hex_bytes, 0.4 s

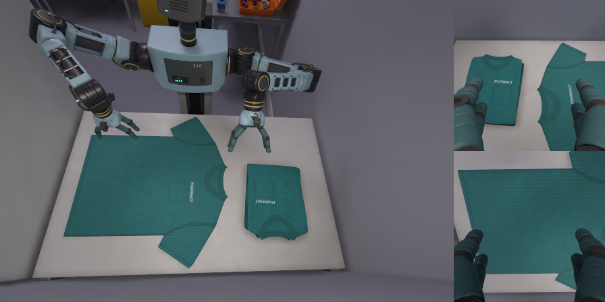R -350 764 429, 0 100 0, 100 0 2, 112, tips 19 -66 131, 19 66 131, -19 66 131, -19 -66 131. L 140 683 348, 1 77 -64, -100 0 -2, 112, tips 19 66 131, 19 -66 131, -19 -66 131, -19 66 131. Base. Camera 1056, 8 90 43, 100 -9 0

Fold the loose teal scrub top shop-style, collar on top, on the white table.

7EB8148038008008000008008008008008008008008008008008008008077EB8208008008000008008008008008008008008008008008008007FF802801
